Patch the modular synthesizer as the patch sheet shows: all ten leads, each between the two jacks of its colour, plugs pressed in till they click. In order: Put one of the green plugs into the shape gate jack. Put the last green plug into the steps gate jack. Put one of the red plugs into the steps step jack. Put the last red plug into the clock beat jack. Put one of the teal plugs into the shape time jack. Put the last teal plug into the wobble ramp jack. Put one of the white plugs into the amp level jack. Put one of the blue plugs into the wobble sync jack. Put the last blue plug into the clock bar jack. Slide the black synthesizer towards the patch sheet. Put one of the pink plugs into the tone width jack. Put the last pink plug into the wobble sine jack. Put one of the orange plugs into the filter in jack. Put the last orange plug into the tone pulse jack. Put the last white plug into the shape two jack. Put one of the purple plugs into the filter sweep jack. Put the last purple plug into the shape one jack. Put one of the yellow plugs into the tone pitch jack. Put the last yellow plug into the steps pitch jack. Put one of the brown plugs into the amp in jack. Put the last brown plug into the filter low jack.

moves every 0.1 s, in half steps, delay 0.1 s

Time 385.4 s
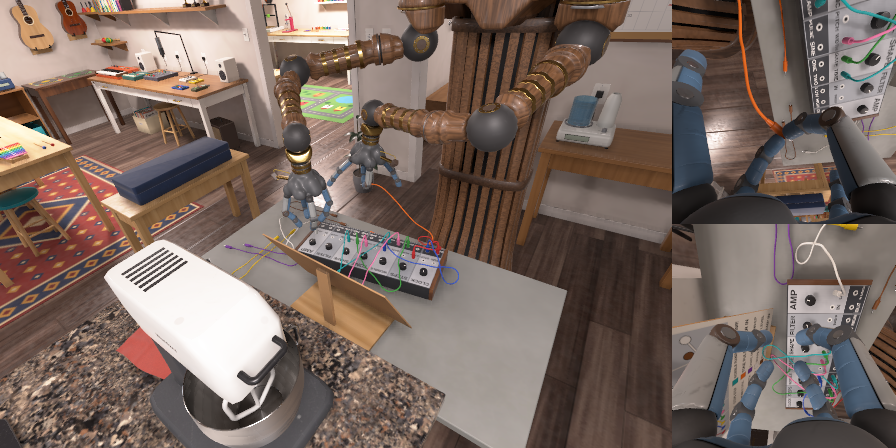C536 R463666483500600498595500530052t500464679i536500679m500536679r464500679e457573586 L511663533484598510512512401004t500511663i629500670m500488663r372500670e586582443

L514424453512462505500t500485487m500523480
L521434447513462505500e556488446
L527442442513464505500t500484486i498500501m500524479r502500501
L533450437513464505500
L540458433515464504500t500483485i498500501m500525477r502500502
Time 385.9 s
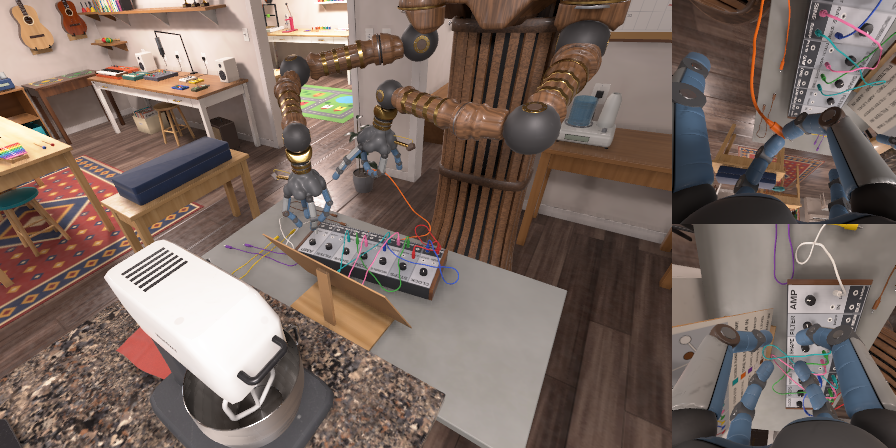C536 R463666483500600498595500530052t500464679i536500679m500536679r464500679e457573586 L517645517474595515545525414004t500511663i626500671m500488663r373500671e602580428

L548466429517464503500e595514444
L555474426517464503500i498500501m500526476r502500502
L562480422517466503500t500482484m500527475r503500501
R503498501 L568488422517466503500
L574492421519466502500t500481483i498500501m499528473e638534467
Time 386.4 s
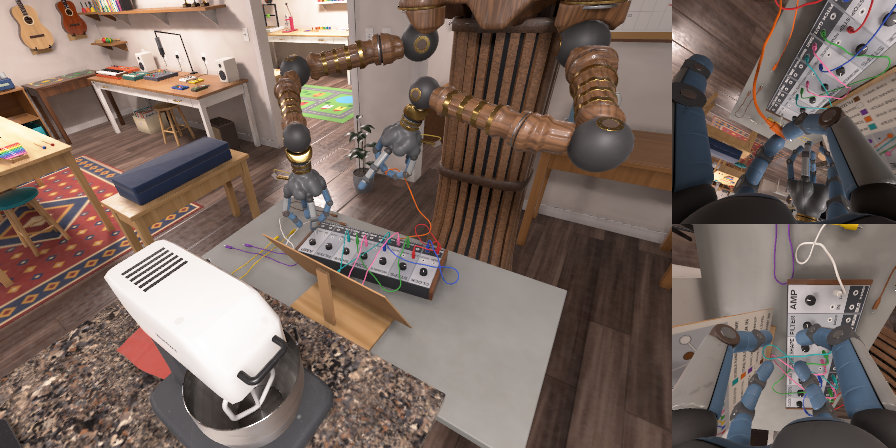C536 R463666483500600498595500530052t500464679i536500679m500536679r464500679e457573586 L531638496464591520569540440004t500511663i624500672m500488663r377500673e634587414

L583492423521466501500i498500502m499529472r501500501e647532476
L589492427521466501500e651534490
L591490431521468501500t500480482i498500501m500530471r502500501e651536503
L589488431520468499500e649532513
L591486431521468498500t500480480i498500501m500531469r502500501e651530526
